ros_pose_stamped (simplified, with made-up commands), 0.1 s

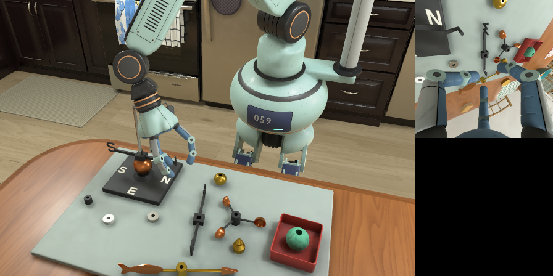R 462 -153 152, 19 44 -88, 35 80 48, 43, tips 0 -18 133, 31 18 147, -31 18 146. Base. Camera 1069 143 720, -76 -27 -59, -33 94 -1
pose: {position: {x: 0.4618, y: -0.1530, z: 0.1523}, orientation: {x: 0.195, y: 0.949, z: 0.244, w: 0.051}}
gripper: {position: 0.0433}
thumb: {thumb_x: 0.0000, thumb_y: -0.0176, thumb_z: 0.1327}
index: {index_x: 0.0306, index_y: 0.0180, index_z: 0.1465}
middle: {middle_x: -0.0312, middle_y: 0.0175, middle_z: 0.1465}
base: {forward: 0.0000, left: 0.0000, turn_left: 0.000}

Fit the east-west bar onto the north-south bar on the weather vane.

pose: {position: {x: 0.4708, y: -0.1355, z: 0.1343}, orientation: {x: 0.123, y: 0.961, z: 0.247, w: 0.032}}
thumb: {thumb_x: 0.0000, thumb_y: -0.0169, thumb_z: 0.1324}
index: {index_x: 0.0307, index_y: 0.0182, index_z: 0.1465}
middle: {middle_x: -0.0309, middle_y: 0.0176, middle_z: 0.1469}
